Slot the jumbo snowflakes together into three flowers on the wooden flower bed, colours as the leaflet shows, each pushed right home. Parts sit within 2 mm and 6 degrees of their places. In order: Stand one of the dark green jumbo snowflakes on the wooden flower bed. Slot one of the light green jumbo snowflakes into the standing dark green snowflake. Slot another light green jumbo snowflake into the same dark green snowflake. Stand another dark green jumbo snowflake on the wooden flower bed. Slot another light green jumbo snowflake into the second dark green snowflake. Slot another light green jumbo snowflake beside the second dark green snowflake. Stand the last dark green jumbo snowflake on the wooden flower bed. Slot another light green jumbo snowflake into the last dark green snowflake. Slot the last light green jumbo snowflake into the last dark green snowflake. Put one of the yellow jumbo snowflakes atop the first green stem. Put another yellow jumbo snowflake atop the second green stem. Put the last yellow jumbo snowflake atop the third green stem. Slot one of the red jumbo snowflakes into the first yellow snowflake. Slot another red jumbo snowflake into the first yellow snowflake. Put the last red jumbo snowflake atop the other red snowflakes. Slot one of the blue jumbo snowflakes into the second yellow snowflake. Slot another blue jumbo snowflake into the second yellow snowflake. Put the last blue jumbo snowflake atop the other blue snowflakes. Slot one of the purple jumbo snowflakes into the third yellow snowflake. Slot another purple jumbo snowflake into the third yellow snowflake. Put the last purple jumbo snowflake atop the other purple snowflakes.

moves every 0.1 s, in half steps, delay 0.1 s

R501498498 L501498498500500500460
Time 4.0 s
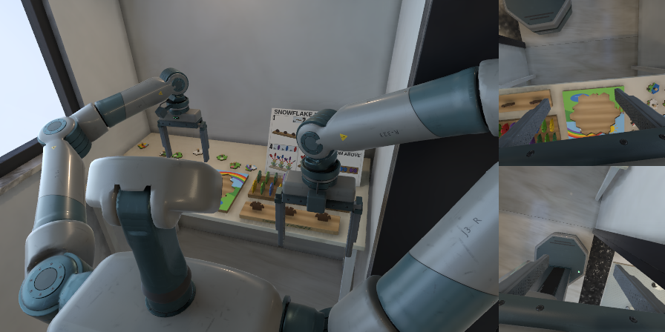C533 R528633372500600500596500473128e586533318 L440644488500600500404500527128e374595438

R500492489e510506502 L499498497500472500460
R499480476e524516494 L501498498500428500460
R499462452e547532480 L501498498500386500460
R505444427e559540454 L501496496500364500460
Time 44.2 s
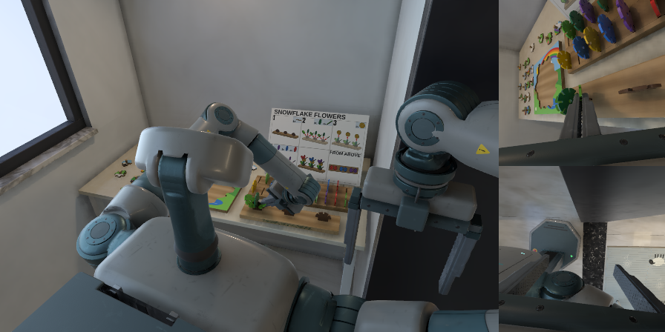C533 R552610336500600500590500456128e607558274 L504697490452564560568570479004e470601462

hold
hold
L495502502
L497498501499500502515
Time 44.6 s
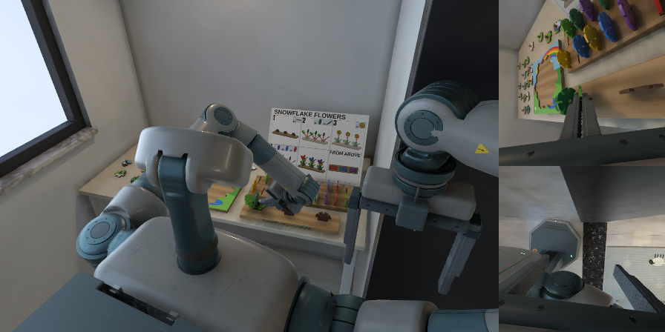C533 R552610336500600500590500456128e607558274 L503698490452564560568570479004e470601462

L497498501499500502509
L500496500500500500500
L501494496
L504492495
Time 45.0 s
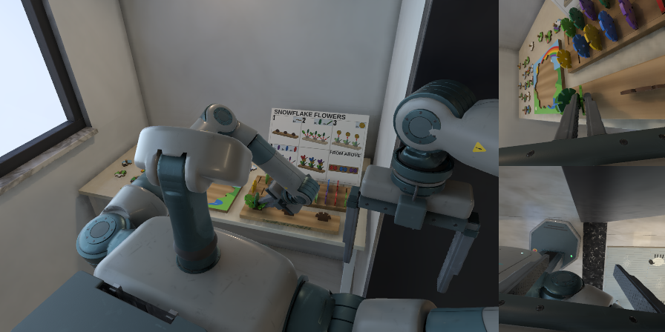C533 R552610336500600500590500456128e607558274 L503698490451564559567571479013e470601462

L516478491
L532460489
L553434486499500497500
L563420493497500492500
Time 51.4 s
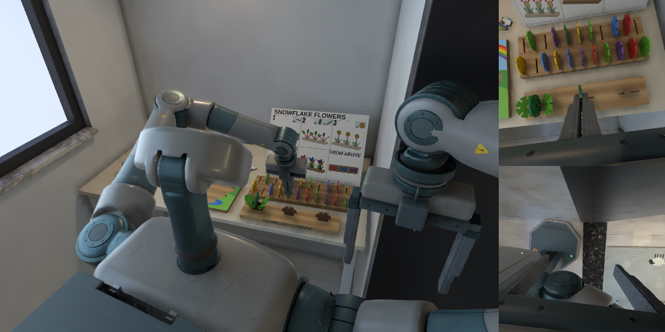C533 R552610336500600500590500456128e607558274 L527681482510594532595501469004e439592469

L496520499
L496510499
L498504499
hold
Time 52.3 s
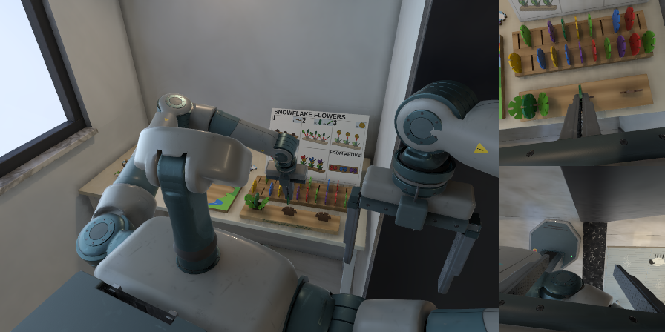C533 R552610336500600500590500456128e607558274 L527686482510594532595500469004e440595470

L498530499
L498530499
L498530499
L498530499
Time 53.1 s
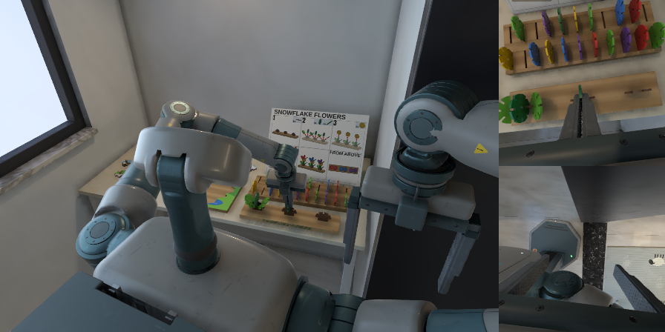C533 R552610336500600500590500456128e607558274 L527695482510594532595500469004e441601471

hold
L498502499
L498500499500500500514
L498500499500500500509
L498498499500500500500
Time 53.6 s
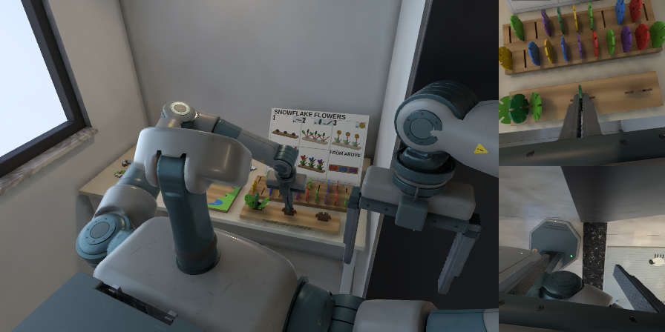C533 R552610336500600500590500456128e607558274 L527695482510594532595500469017e441601471

hold
hold
L496496499
L498490499
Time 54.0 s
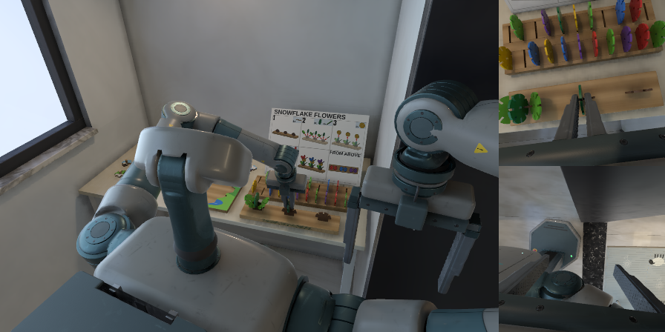C533 R552610336500600500590500456128e607558274 L527695482510594532595500469013e441601471

L498468499e500478496
L497440501e492460493
L495406507503500499500
L488388519505500498500
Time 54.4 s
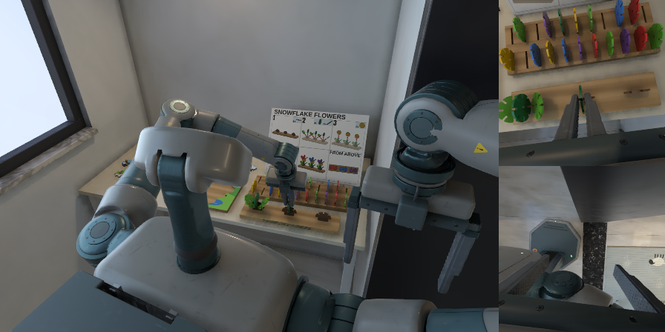C533 R552610336500600500590500456128e607558274 L527692482510594532595500469013e441598471

L477400553512500496500
L462428590517500494500
L453464619522500494500e438494504
L447488634524500492500e437508507
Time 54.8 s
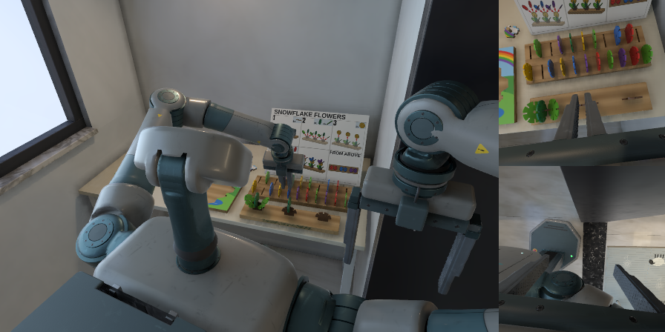C533 R552610336500600500590500456128e607558274 L524676489512592537595500469013e435590470

L446506638527500491500
L446516636525500491510
L448526632520498493500
L451536629515498495500
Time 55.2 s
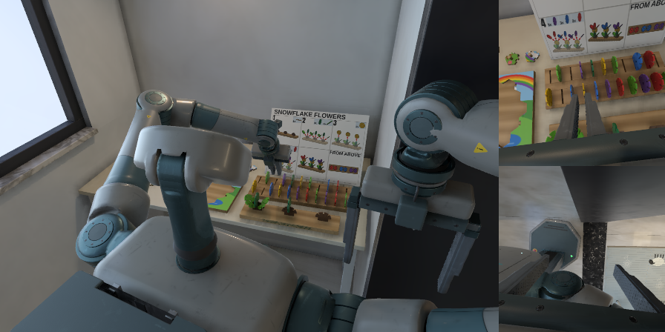C533 R552610336500600500590500456128e607558274 L516676511516586549595500469018e424593471

L458552619510500497500e483548510
L467566605
L478570577
L488564551
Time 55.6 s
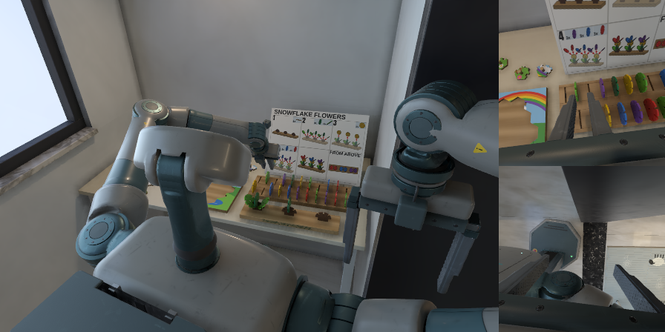C533 R552610336500600500590500456128e607558274 L509683530517583554595500470023e420600473

L496548526
L499530513
L500514504
L500506500
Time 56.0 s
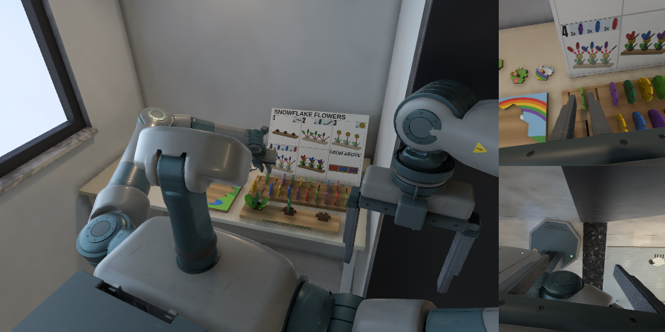C533 R552610336500600500590500456128e607558274 L508692537517582554595500469023e421607474

hold
hold
hold
hold
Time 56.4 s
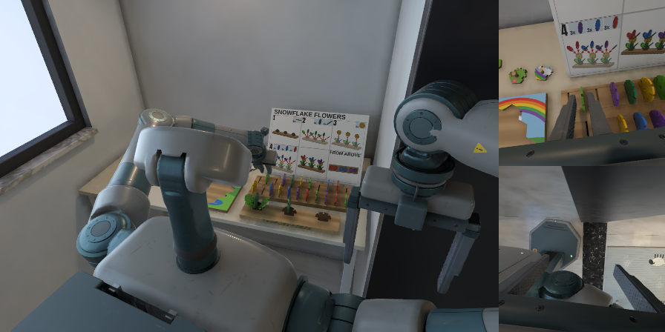C533 R552610336500600500590500456128e607558274 L508693538517582555595500469023e422607474

L500518504
L503540510
L504556512
L504556512
L501540509
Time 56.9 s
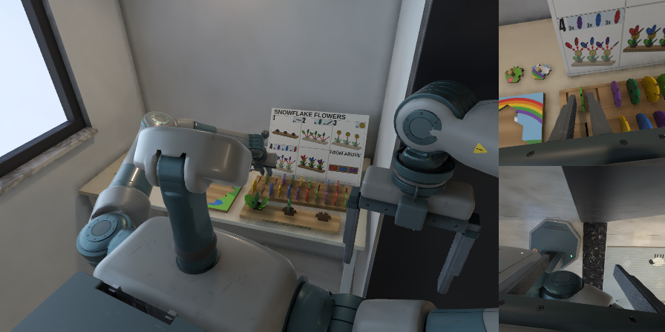C533 R552610336500600500590500456128e607558274 L509698539517582554595500469023e423611474

L500524506
Le511502500
hold
hold
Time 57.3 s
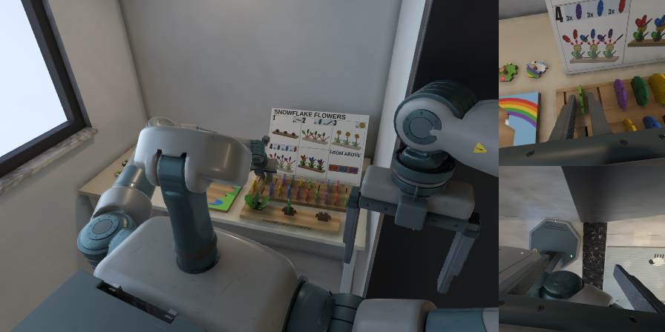C533 R552610336500600500590500456128e607558274 L509704540517582554595500469023e425615475

L499498497500500500478
hold
hold
hold
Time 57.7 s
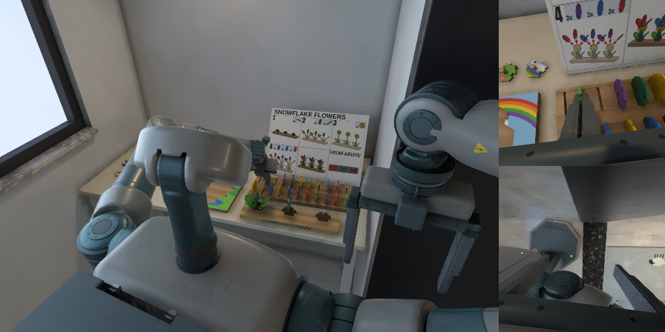C533 R552610336500600500590500456128e607558274 L509704540517582554595500469004e425614475

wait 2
L498480499
L499460497
L497426486501500498500
L493408469498500493500
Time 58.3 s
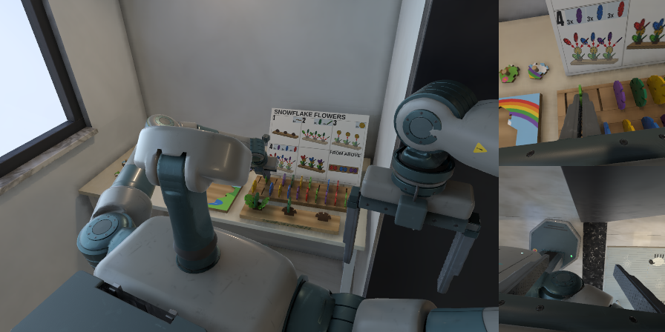C533 R552610336500600500590500456128e607558274 L509701540517582555595500469004e425612475

L485408445494500483500
L480426421490500470500e401468489
L477448405488500461500e383488486
L478460397485500456500e378504482
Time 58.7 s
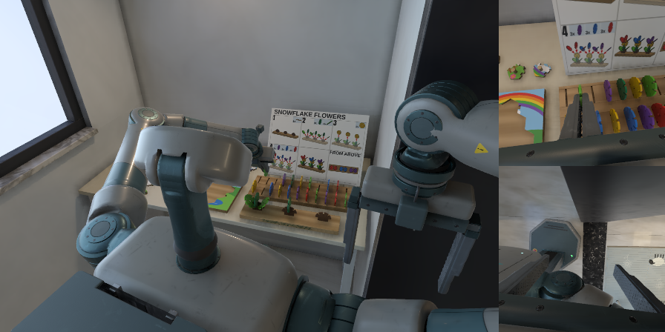C533 R552610336500600500590500456128e607558274 L507688531526581553595490470004e415606473

L478472392483500455500e375524479
L481476389484500453500e383534475
L482480388484500453500e384546472
L486484387484502453500e394550469
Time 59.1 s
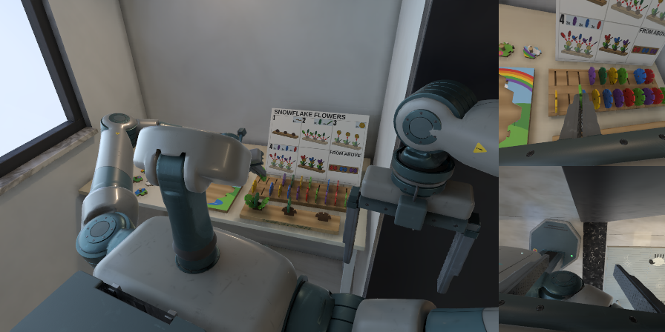C533 R552610336500600500590500456128e607558274 L504683515545576547589464472004e395607470

L491488387484502453500e401562467
L499496388485502456500e419568470
Re499498502 L518512400486502458500e448580479
L537528416489502463500e482586491
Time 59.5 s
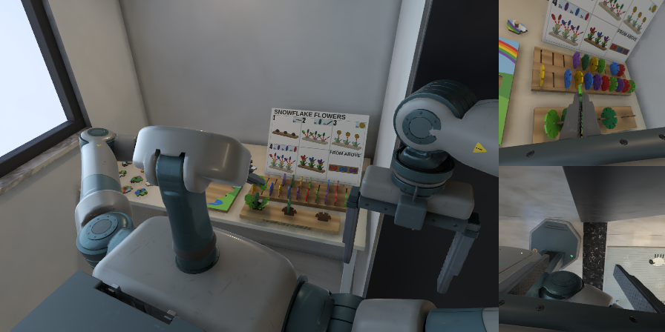C533 R552610336500600500590500456128e607558274 L503681497563566541577441475004e379616465

L549540440491500473500e509578504
L550542461e528562511
L541536478498500493500e532544512
L529528486e532530511
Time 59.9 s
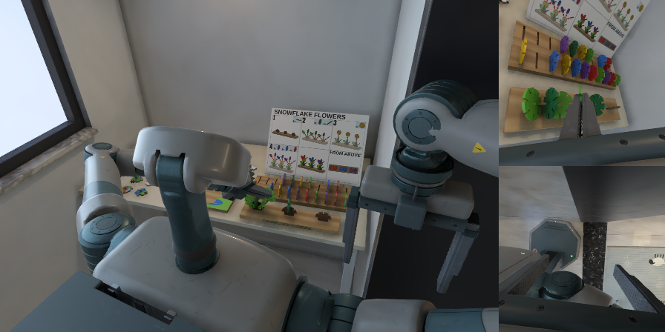C533 R552610336500600500590500456128e607558274 L510687488572558537568430479004e378628465

L519520490
L513512494
L506508496
hold
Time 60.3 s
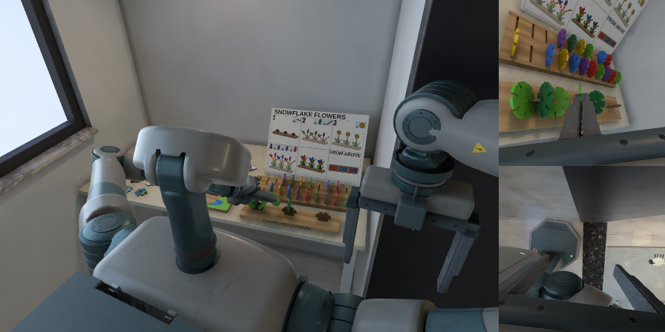C533 R552610336500600500590500456128e607558274 L514691486572558537568430478004e382632466

L501500498
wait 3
L506504496
L514510493
L519516490
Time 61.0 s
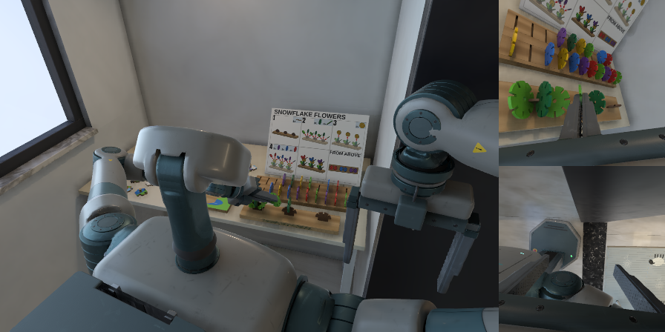C533 R552610336500600500590500456128e607558274 L514691486572558537568430478004e383633466

L521520491
L521520491
L521520491
L521520491
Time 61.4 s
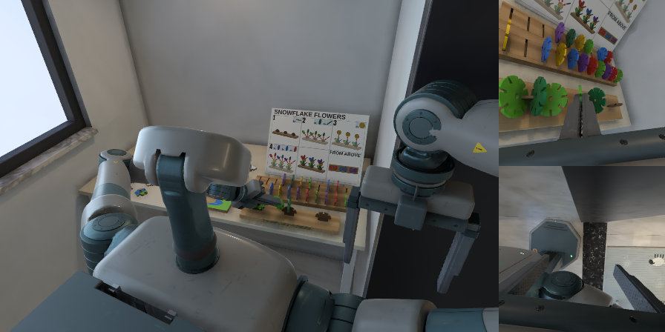C533 R552610336500600500590500456128e607558274 L518695485572558537568430478004e386636467

L521522491e521516506
L516518493e519508505
L511514494
hold
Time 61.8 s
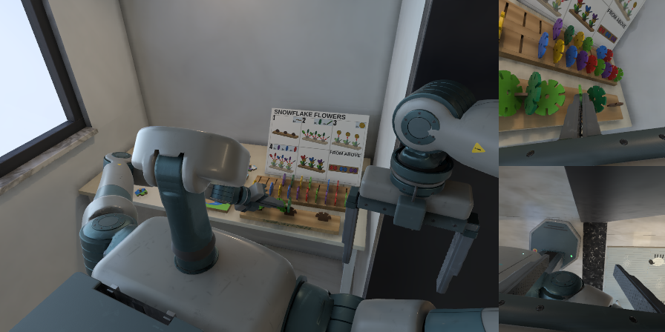C533 R551610336500600500590500456128e607558274 L520697484573557538567429478004e389639468

hold
hold
hold
L499502497
L498500499500500500515
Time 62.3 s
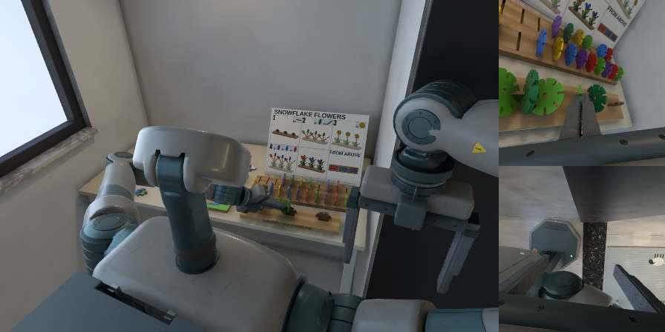C533 R552610336500600500590500456128e607558274 L521698484573557538567429478004e390639468

L498500499500500500509
hold
hold
hold
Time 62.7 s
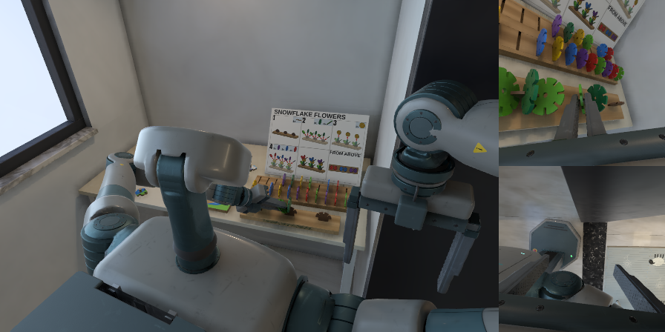C533 R552610336500600500590500456128e607558274 L521698484573558538567429478013e390640468

L496496499
L494494500
L479478505
L462460509
L441434518e439442485
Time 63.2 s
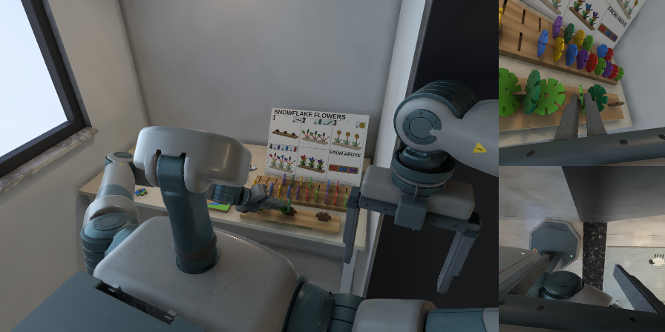C533 R552610336500600500590500456128e607558274 L520697484572558538567429478013e389639468

L431416522e426422480
L449404527502502507500
L485406526503502514500
L541424521506500524500
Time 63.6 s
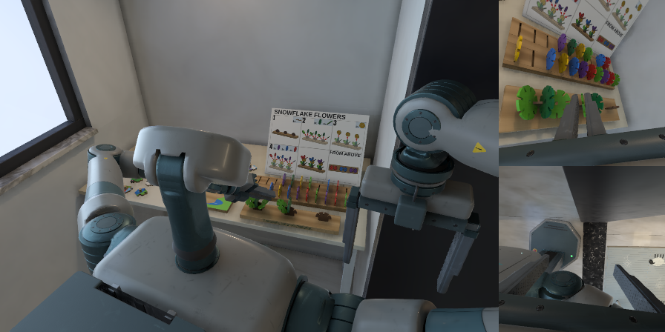C533 R552610336500600500590500456128e607558274 L511686488572558538568430478013e379628465

L587450513509500532500e632414546
L616474505511500537500e679422549
L626488502512500539500e697428539
L627496499512498539500e703436524
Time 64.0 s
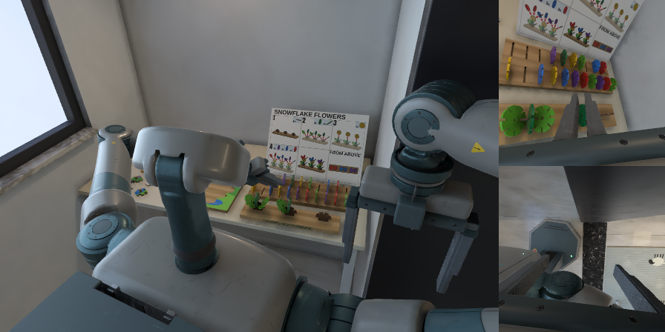C533 R552610336500600500590500456128e607558274 L521676491563566540577441475013e395615471

L628500497513498537500e705444508
L628504497513500537500e708452492
L628508497513500537510e703460477
L628510497511500537500
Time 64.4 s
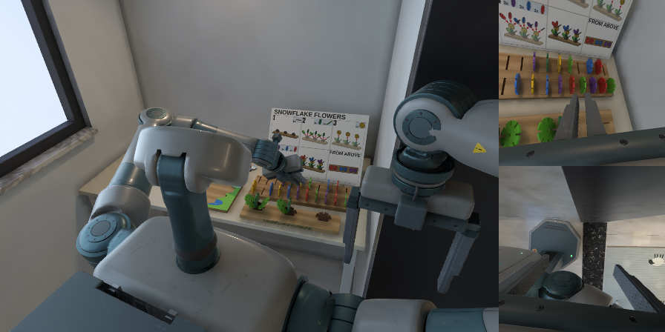C533 R552610336500600500590500456128e607558274 L541676491548575545588461472013e427605474

L627514499513500537500
L625522500513500537500
L621530503514500536500
L612542505512500530500
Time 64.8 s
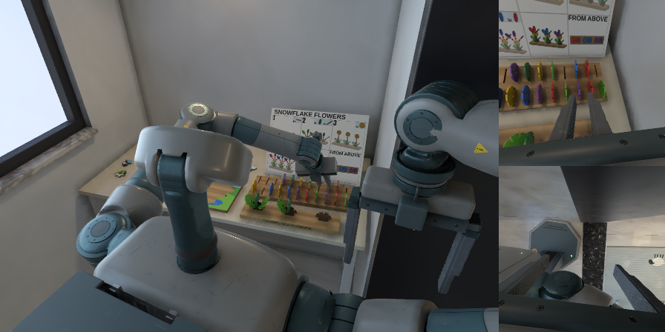C533 R552610336500600500590500456128e607558274 L562679491531581550594483470023e460602467

L598554508508498523500
L570560513505500515500
L542556512
L519542512504500501500
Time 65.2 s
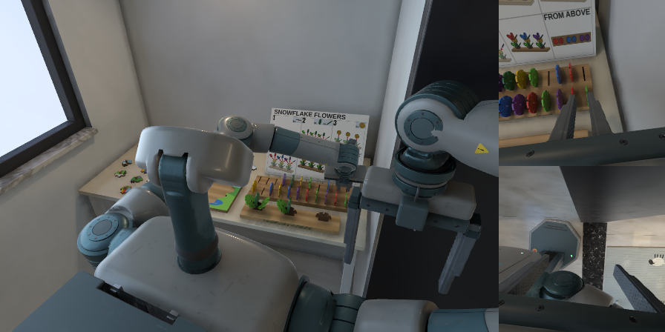C533 R552610336500600500590500456128e607558274 L579687492518582554595499470023e484610455

L505528509
L500514506
hold
hold
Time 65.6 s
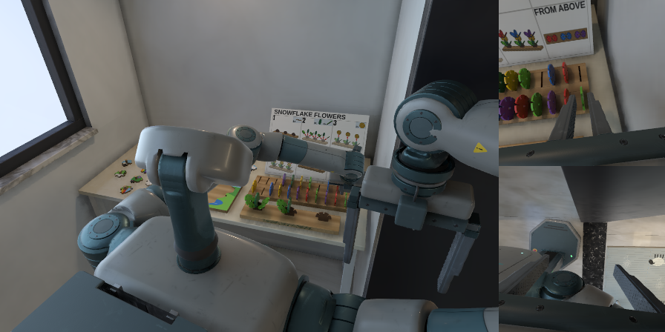C533 R552610336500600500590500456128e607558274 L582693494517582555595500470023e488615453

hold
hold
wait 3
L496496500
hold
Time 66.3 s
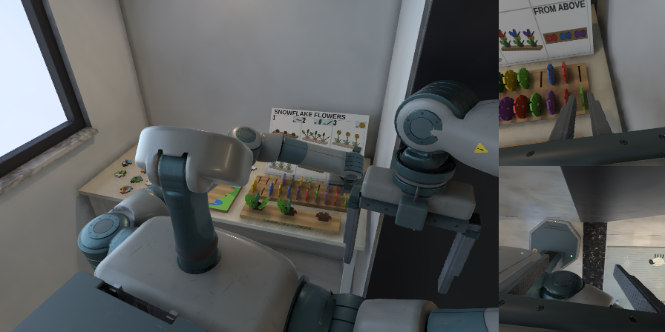C533 R552610336500600500590500456128e607558274 L582693494517582555595500470023e488615453

hold
hold
hold
L500520504
L500540511
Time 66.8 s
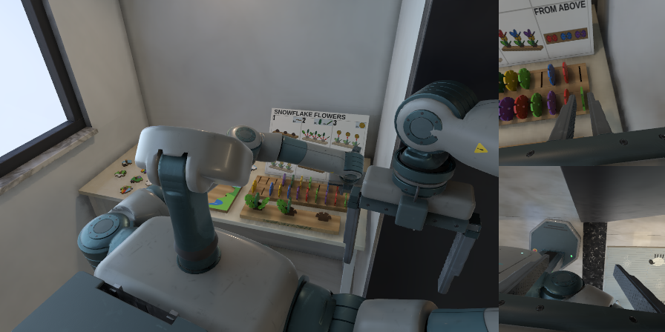C533 R552610336500600500590500456128e607558274 L582693494517582555595500470023e488615453

L501556513
L502554516
L500542511
L500524506
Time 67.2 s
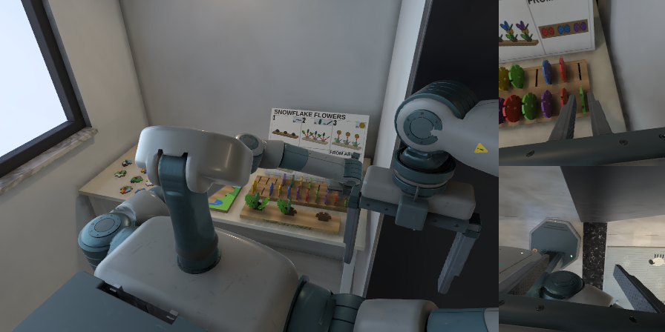C533 R552610336500600500590500456128e607558274 L583702497517582555595500470023e490620452

hold
L498502499
hold
L498498499500500500478
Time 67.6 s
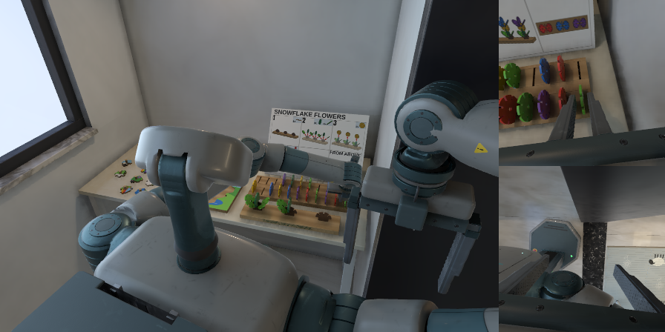C533 R552610336500600500590500456128e607558274 L583704497517582555595500470023e490623452

hold
hold
hold
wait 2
L496480499
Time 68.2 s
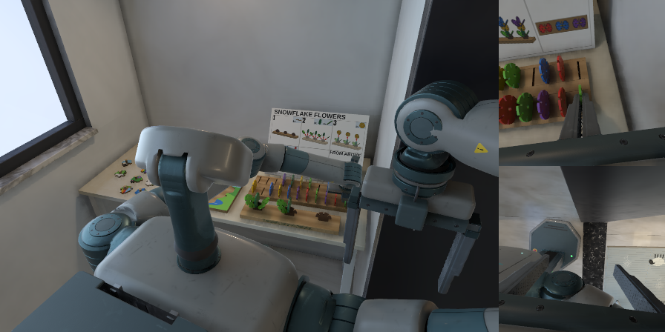C533 R552610336500600500590500456128e607558274 L583704497517582555595500470004e490623452

L494460498e500470500
L484430487503500508500
L467412474505500519500
L435418457509500532500
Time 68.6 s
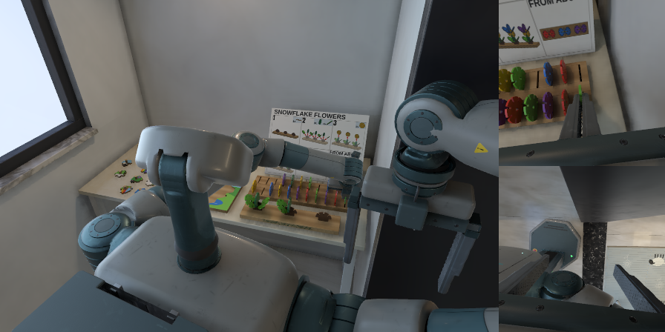C533 R552610336500600500590500456128e607558274 L582698496516582556595502470004e490619452

L405440446512500539500
L379468446513500544500
L364488453514500546500
L358502463513498548500
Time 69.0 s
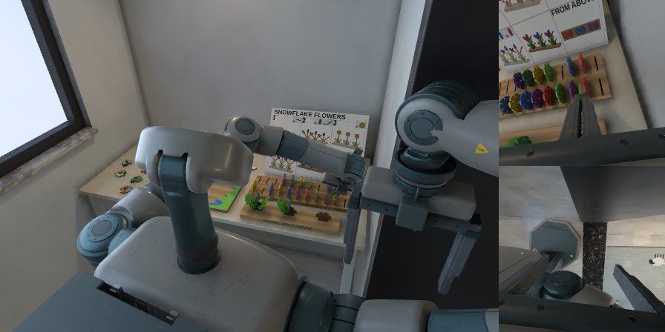C533 R552610336500600500590500456128e607558274 L568688488500579561593523470004e488607452

L354508473513498548500
L353512481514498546500
L361510482514498546500
L412498472515498544500
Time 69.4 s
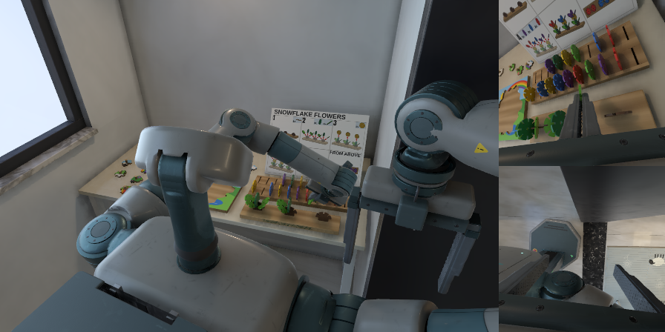C533 R552610336500600500590500456128e607558274 L545690484481572567584548473004e484602454

L470484462513498544500
L514482460511498537500
L528494466509498527500
L514506482
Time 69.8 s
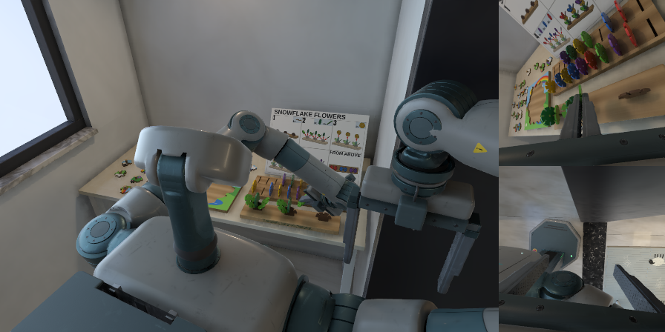C533 R552610336500600500590500456128e607558274 L540688479465561571571567477004e490602449

L498514495
L486514503
L486512503
hold
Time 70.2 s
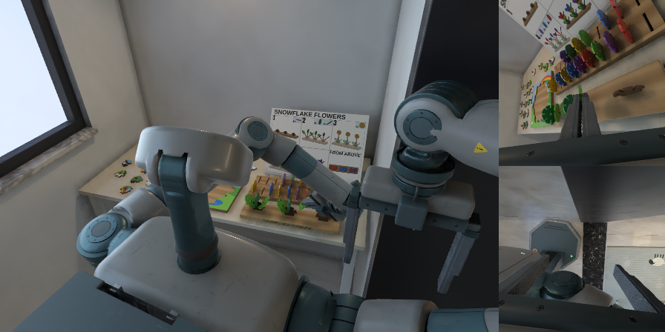C533 R552610336500600500590500456128e607558274 L540690478463558572568570479004e495605446

hold
hold
hold
hold
L488506502e500500500
